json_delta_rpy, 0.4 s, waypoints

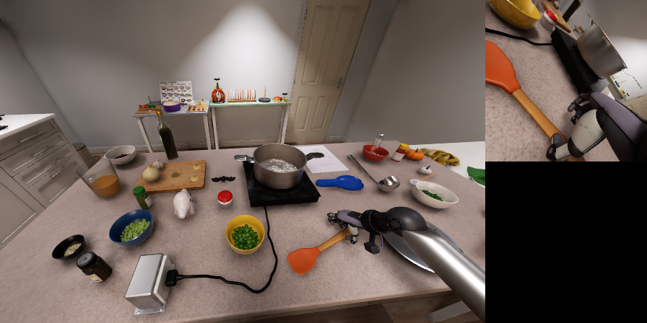R 413 -367 951, 0 0 -100, 94 35 0, 29, tips 13 10 92, 13 67 91, 5 37 63, -8 34 56. Base. Head -6 35. Camera 137 -12 1465, 81 -8 -58, -10 -99 0

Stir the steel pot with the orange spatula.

{"arm": {"position": {"x": -3.3, "y": 1.8, "z": -24.3}, "rotation": {"roll": 0.0, "pitch": 0.0, "yaw": -0.4}, "grip": 0.24, "thumb": {"thumb_x": 0.9, "thumb_y": 8.9, "thumb_z": -3.2}, "index": {"index_x": 1.2, "index_y": -7.9, "index_z": -1.7}, "middle": {"middle_x": 0.0, "middle_y": 0.0, "middle_z": -2.0}, "ring": {"ring_x": 0.0, "ring_y": 0.0, "ring_z": -2.0}}, "base": {"forward": -0.2, "left": -0.1, "turn_left": 0.0}}
